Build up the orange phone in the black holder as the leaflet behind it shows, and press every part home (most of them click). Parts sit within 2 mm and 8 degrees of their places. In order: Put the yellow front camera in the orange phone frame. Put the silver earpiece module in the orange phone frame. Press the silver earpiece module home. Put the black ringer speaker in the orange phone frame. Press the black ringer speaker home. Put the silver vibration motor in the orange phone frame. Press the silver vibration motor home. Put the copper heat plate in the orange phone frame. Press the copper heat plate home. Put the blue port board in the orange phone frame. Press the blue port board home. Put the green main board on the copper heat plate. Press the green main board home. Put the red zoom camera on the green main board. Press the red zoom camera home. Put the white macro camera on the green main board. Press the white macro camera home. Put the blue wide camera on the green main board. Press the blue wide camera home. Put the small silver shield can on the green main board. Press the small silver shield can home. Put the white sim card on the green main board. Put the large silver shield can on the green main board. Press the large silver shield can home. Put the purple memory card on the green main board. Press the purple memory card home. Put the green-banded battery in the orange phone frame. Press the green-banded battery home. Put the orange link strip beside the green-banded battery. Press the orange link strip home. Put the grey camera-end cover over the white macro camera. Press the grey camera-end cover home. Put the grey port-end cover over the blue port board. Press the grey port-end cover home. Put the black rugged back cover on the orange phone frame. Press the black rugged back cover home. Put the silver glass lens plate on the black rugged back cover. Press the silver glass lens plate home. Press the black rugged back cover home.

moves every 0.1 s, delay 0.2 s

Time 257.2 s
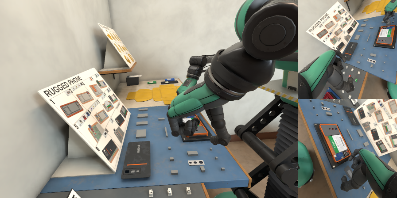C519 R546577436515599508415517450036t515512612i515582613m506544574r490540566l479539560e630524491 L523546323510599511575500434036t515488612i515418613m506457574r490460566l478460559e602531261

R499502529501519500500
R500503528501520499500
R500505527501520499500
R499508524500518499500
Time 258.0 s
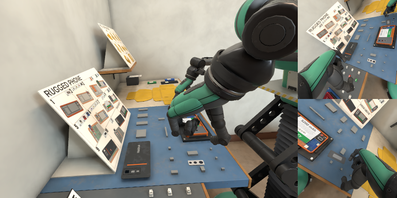C519 R545582455518598501402518497036t515512612i515582613m506544574r490540566l479539560e641529483 L523546323510599511575500434036t515488612i515418613m506457574r490460566l478460559e602531261

R500500500500500500500
hold
R501500500
R501504498
R501508497
R501509497
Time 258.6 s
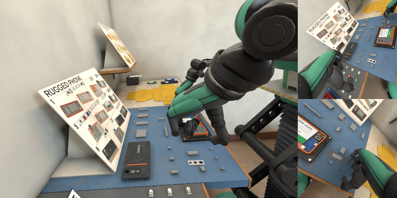C519 R545583455518598501402518499036t515512612i515582613m506544574r490540566l479539560e641530482 L523546323510599511575500434036t515488612i515418613m506457574r490460566l478460559e602531261

R502507497
R501504498
hold
Ri500499500
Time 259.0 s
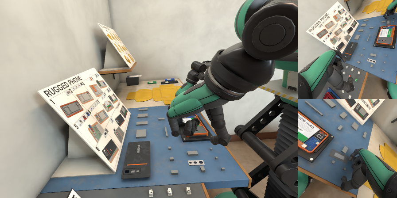C519 R546586453518598501402518499036t515512612i515582613m506544574r490540566l479539560e641530481 L523546323510599511575500434036t515488612i515418613m507457574r490460566l478460559e602531261

hold
Ri499500500
hold
R501501500
R501501497
R501501495
R501500493
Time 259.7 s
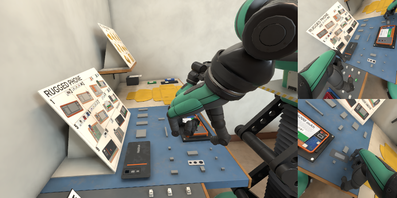C519 R546586453518598501402518499036t515512612i515582613m506544574r490540566l479539560e641531481 L523546323510599511575500434036t515488612i515418613m506457574r490460566l478460559e602531261

R501500493
R501501492
R501501493
hold
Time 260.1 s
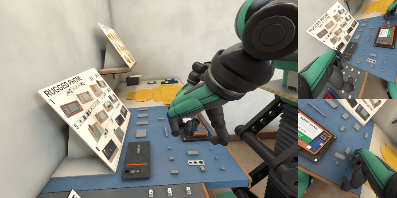C519 R546586450518598501402518499036t515512612i515582612m506544574r490540566l479539560e641531481 L523546323510599511575500434036t515488612i515418613m506457574r490460566l478460559e602531261

R501501498i501500500
hold
hold
hold
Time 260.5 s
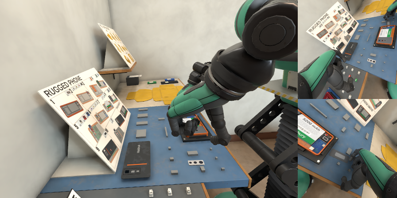C519 R547587449518598501402518499036t515512612i515581612m506544574r490540566l479539560e641532480 L523546323510599511575500434036t515488612i515418613m506457574r490460566l478460559e602531261

R500500500i500501501
R500499500t501503496i501498496
R500492500499499500500t501508494i501492495
R499484499498498502500t501504499i500499500
R496479495496496504500t500503499i500497499m500500498r500500498l500500498
R493479489495495506500t500502499i500498499m500500501r501500500l501500500
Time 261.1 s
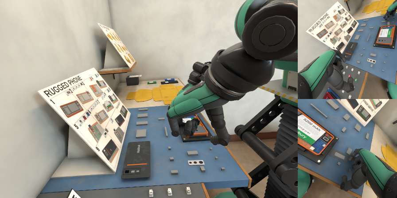C519 R547585449517598500402517498028t516517608i516576608m506544574r490540566l479539560e642531481 L523546323510599511576500434036t515488612i515418613m506457574r490460566l478460559e602531261

R487486482494494507500i500498498m500500501r500500501
R484496478493494507500i501497499r500500501l500500501
R487507481493494506500t500500499i500499499
R492513488494496505500t501502499i501496499m500500498r500500498l500500499
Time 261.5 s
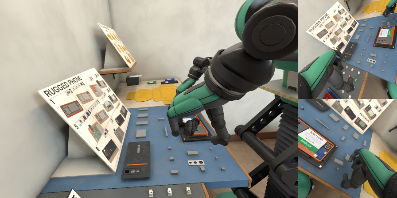C519 R543578443510599494401509490025t516519607i516575608m506544574r490540566l479539559e640532481 L523546323510599511576500434036t515488612i515418613m506457574r490460566l478460559e602531261

R497514495495497504500t501503500i500497500m500499500r500501500l501500500
R499512499497498503500t500501500i500498500m500500499r500500499
R500508500498499502500m500500501r500500501l500500501
Ri500499500
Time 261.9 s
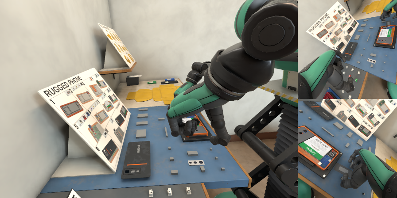C519 R540583439504599486401502483021t517521606i517571607m506543574r490540566l479539559e641533480 L523546323510599511575500434036t515488612i515418613m507457574r490460566l478460559e602531261

Rt500502499i500497499m500500498r500500498l500500498
Rt500501500i500499500m501500500r499500500l500500499
Ri500501501m500500501r500500501l500500501
R501500499t501500501r500500501l500500501
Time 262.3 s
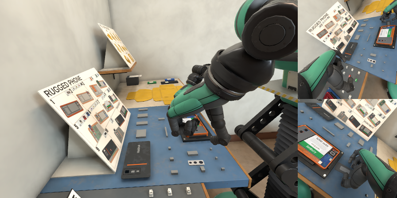C519 R540584438503599485401501483019t516522606i517569607m507543573r490540565l479539558e641533479 L523546323510599511575500434036t515488612i515418613m507457574r490460566l478460559e602531261

R501500498
hold
R500499499
hold
hold
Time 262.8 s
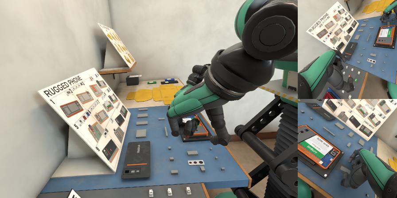C519 R540584438503599485401501483020t517523607i517571608m506543575r490540566l479539559e641533479 L523546323510599511575500434036t515488612i515418613m507457574r490460566l478460559e602531261

R500505496501500500500
R501509493
R501511493
R501510495500500501500
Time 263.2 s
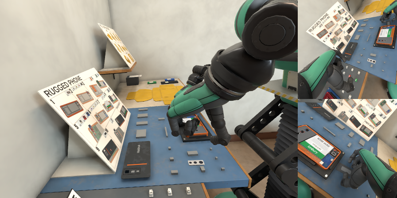C519 R540586437503599486401501483020t517523607i517571608m506543575r490540566l479539559e641534478 L523546323510599511576500434036t515488612i515418613m507457574r490460566l478460559e602531261

R500508497
R500506499
R500504500
hold
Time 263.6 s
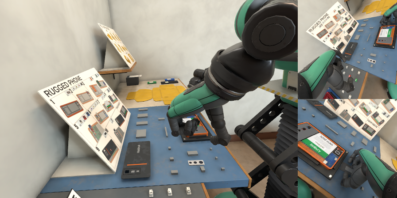C519 R540589435503599486401500483020t517523607i517571608m506543575r490540566l479539559e642535477 L523546323510599511575500434036t515488612i515418613m506457574r490460566l478460559e602531261

hold
Rt500505500i500495500
hold
Ri500495500
Ri501495500
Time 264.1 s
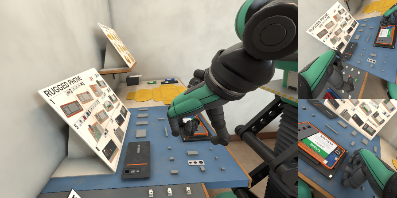C519 R540590435502599486401500483015t517525606i517568608m506543575r490540566l479539559e642535477 L523546323510599511575500434036t515488612i515418613m507457574r490460566l478460559e602531261

Rt500498500i500499499
Rt500500499i501497499m500500498r500500499l500500499
R501500500t500501499m500500497r500500497l501500497
R501496500t500502500i500497499m500500497
R500492500m500500497r500500497l501500497
R500490500t500503500i500496499m500500497r500500497
